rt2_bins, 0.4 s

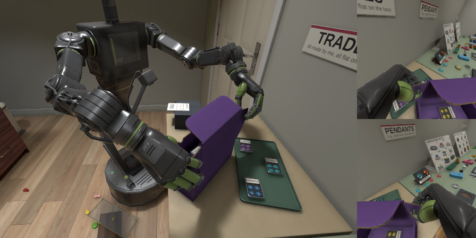R 736 -296 182, 18 66 -73, 96 -26 0, 11, tips 16 35 125, 21 54 126, 4 67 125, -13 68 122, -28 60 109. L 738 -33 184, 11 -65 -76, -99 -16 0, 7, tips 15 -37 125, 21 -59 126, 4 -59 126, -12 -60 122, -28 -61 110. Base. Camera 879 -519 481, -53 63 -56, 76 65 0

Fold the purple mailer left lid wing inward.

0 125 129 127 130 131 114 255 129 135 125 127 125 126 128 126 127 128 127 128 128 127 128 125 128 127 127 131 142 255 128 124 127 128 132 128 128 132 128 128 133 128 128 128 127 128 128 128
